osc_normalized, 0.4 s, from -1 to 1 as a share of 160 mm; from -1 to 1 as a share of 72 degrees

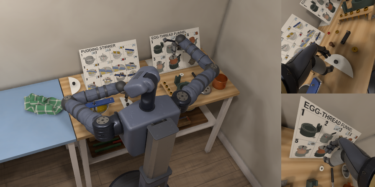R 601 -531 203, 0 0 -100, 87 -50 0, 17, tips 15 30 124, 24 62 125, 6 63 125, -10 40 66, -22 39 60. L 407 -71 108, 0 1 -100, -72 70 0, 36, tips 15 -22 124, 24 -72 125, 6 -72 125, -10 -40 66, -21 -39 60. Base. Camera -761 517 1520, 60 -35 -72, -45 -89 6

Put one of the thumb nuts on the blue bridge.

[0.000, 0.000, 0.000, 0.000, 0.000, 0.000, 0.63, 0.000, 0.000, 0.000, 0.000, 0.000, 0.000, 0.000, 0.000, 0.000, 0.000, 0.000, 0.000, 0.000, 0.000, 0.000, -0.268, -0.461, -0.179, 0.001, 0.004, -0.225, 0.25, 0.000, 0.000, 0.000, 0.000, 0.000, 0.000, 0.000, 0.000, 0.000, 0.000, 0.000, 0.000, 0.000, 0.000, 0.000, 0.000, 0.000, 0.000]
